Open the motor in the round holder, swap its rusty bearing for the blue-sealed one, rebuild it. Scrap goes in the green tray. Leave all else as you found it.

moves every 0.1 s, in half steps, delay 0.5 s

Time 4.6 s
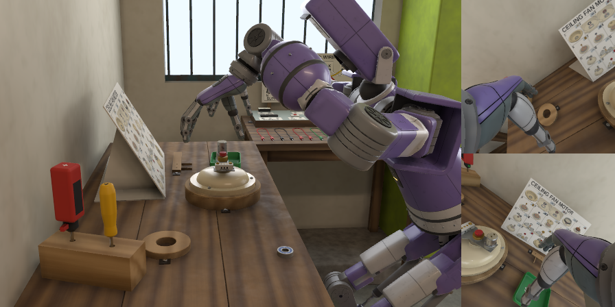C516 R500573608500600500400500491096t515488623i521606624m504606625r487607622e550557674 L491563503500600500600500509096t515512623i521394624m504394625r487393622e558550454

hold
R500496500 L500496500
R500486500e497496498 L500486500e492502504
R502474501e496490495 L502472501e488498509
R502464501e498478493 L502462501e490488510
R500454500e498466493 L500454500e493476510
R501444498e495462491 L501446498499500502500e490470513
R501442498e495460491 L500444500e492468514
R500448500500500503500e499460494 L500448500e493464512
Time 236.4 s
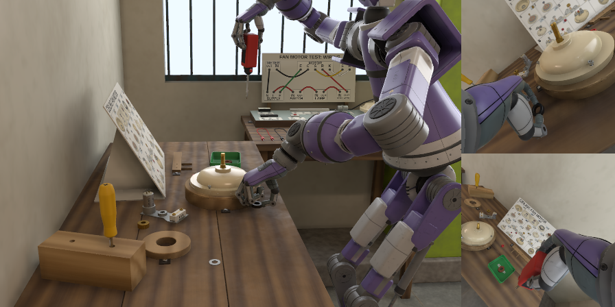C516 R514525653500600500405500468036t515513624i522563625m504566624r490543555e581512710 L517619533496600500600504506013t517473607i518436608m506455563r490457556e578549471

Rt501543486 L522394517e490462490
L522390517e485460493
L516410515e482468497
L508452509
hold
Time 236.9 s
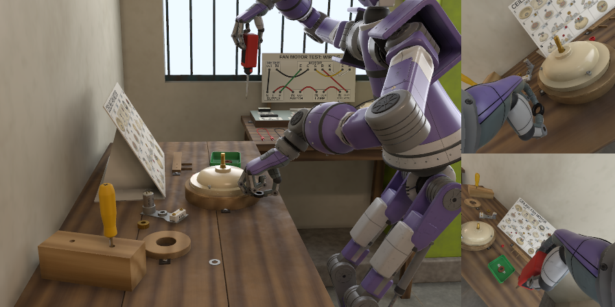C516 R514525653500600500405500468036t515513624i522563625m504566624r490543555e581512710 L520604536496600500600504507013t517473607i518436608m506455563r490457556e579545470

hold
L500500500
hold
R500500500e504494501 L500502500
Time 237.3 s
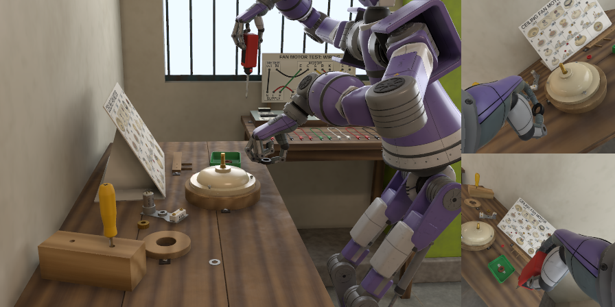C516 R514526653500600500405500468036t515513624i522563625m504566624r490543555e581513710 L523590538496600500600504507013t517473607i518436608m506455563r490457556e576539468

R500502500e507486500 L500504500e503492502
R500502500501500498500e512478501 Le506486505
Re514474501 L503504500e508480506
Re519466502 Le511472509
R500502500e520462503 Le513470510
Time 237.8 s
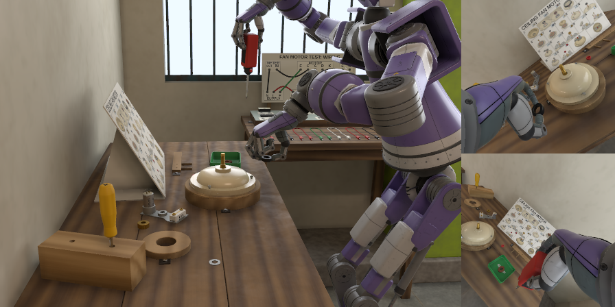C516 R514526653500600500405499468036t515513624i522563625m504566624r490543555e581512710 L522590538496600500600504506013t517473607i518436608m506455563r490457556e576539468

Re522460501 Le514468511
R500500500e519460502 Le513468513
Re517460501 Le515466514
Re516462499 L501502498e515470514
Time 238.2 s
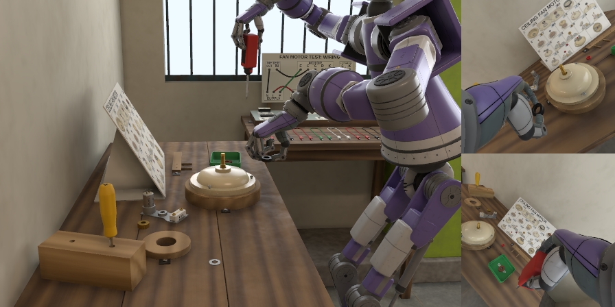C516 R514526653500600500405500468036t515513624i522563625m504566624r490543555e585507710 L523590538496600500600504506013t517473607i518436608m506455563r490457556e578534469

R500498500e514468498 L500500500e512474514
R500494500e511476499 L500498500e510480510
Re508484499 Le507484508
Lt501493496i501509496r500499500
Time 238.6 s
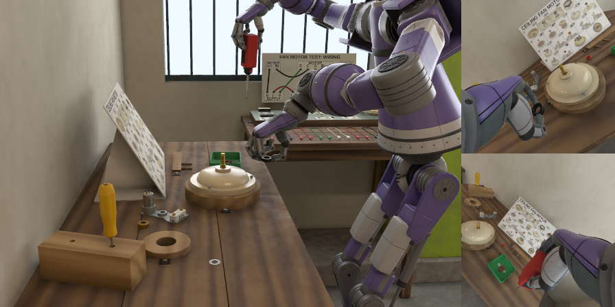C516 R514526653500600500405500468036t515513624i522563625m504566624r490543555e588499711 L523590538496600500600504506013t517473607i518436608m506455563r490457556e580528472

hold
hold
R501494498499500502500
hold
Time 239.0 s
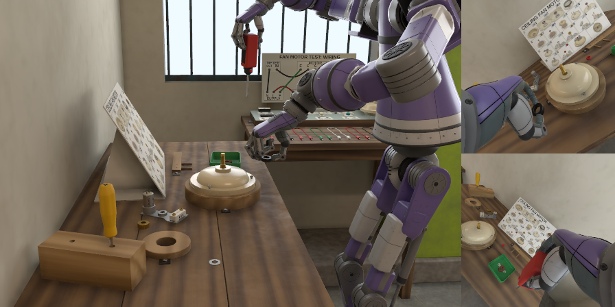C516 R514526653500600500405500468036t515513624i522563625m504566624r490543555e591493710 L523590538497600500600503506013t517473607i518436608m506455563r490457556e583523474

Rt500543487i499478492m502482492
L500492500
L503484500
Rt504543486i495481492m498481491 L497466518
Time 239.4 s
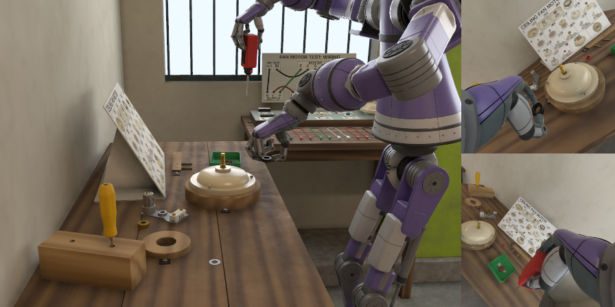C516 R514526653500600500405500468036t515513624i522563625m504566624r490543555e591493710 L523590538497600500600503506013t517473607i518435608m506455563r490457556e583523474

Rt507544487 L484442543
Rt509544486m497480490 L462448569
R499496502 L439476579498498499500
L420502575e420514577
